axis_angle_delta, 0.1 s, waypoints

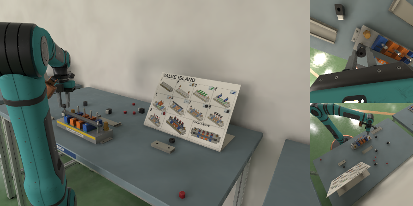R 382 246 109, 0 0 -100, 43 -90 0, 26. Camera -385 -568 469, 88 37 -31, 40 -92 4

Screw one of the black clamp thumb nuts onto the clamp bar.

position: 0.0 0.0 -0.9; rotation: 0.02 0.33 -0.94 0.7; gripper: 1.4
